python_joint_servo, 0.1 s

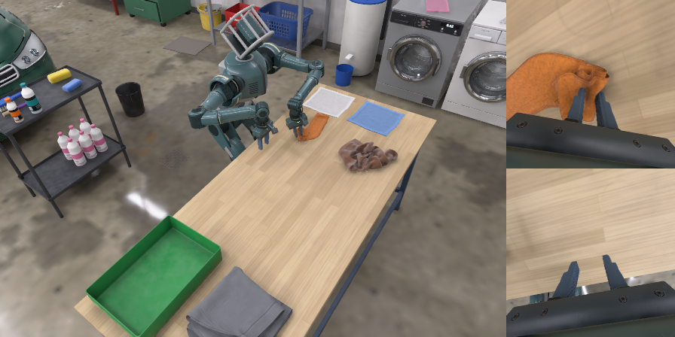R joints 121 73 -110 114 -78 95 -140, 387 -343 144, 1 0 -100, 0 -100 0, 42. L joints 92 3 -100 90 87 -86 51, 416 -44 20, 9 12 -99, -59 -79 -15, 19. Torso joints 293. Base. Camera 1217 -1493 1350, -45 57 -69, 81 58 -4
right.servo_j([2.120, 1.277, -1.922, 1.994, -1.360, 1.663, -2.437])
right.gripper.move(0.042)
left.servo_j([1.613, 0.051, -1.751, 1.573, 1.517, -1.506, 0.886])
left.gripper.move(0.019)
torso.move(0.293)
base.move(0.000, 0.000, 0.000)

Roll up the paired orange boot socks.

right.servo_j([2.120, 1.276, -1.922, 1.993, -1.360, 1.663, -2.438])
left.servo_j([1.601, 0.075, -1.741, 1.573, 1.525, -1.489, 0.863])
left.gripper.move(0.014)
